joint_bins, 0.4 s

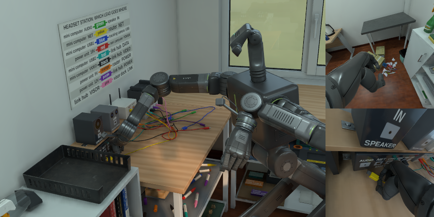R joints 98 37 -115 77 -120 83 -42, 610 -344 -4, 17 1 -99, 9 -100 0, 0, tips 17 39 106, 19 53 107, 6 44 67, -10 40 59, -21 39 54. L joints 139 81 -102 140 -108 100 -61, 400 335 268, 35 -22 -91, -53 -85 0, 7, tips 17 -31 107, 18 -62 108, 6 -43 74, -10 -40 66, -22 -39 60. Torso joints 191. Base. Camera 906 1257 907, -31 -87 -38, -93 35 -6

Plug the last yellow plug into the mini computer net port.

130 129 129 130 129 131 131 1 128 129 127 128 127 127 128 128 126 128 129 127 128 129 126 128 128 128 128 128 128 128 17 128 128 128 128 128 128 128 128 128 128 128 128 128 128 128 128 128 128 128
